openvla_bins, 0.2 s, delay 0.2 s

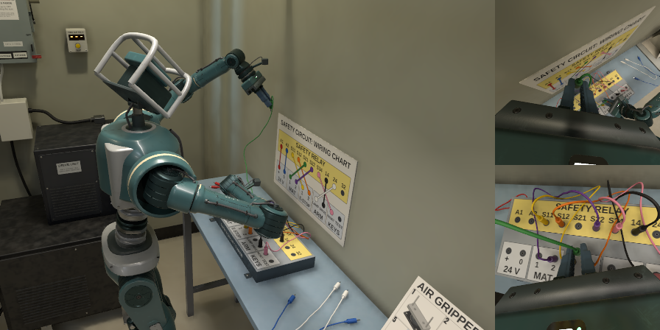R 22 194 1539, 39 59 71, 69 33 -65, 13. L 83 -240 1538, 62 76 20, -34 49 -80, 12. Base. Camera 1774, 3 -91 -42

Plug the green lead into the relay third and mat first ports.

139 128 137 128 128 128 1 132 157 151 134 130 140 0 128 128 128
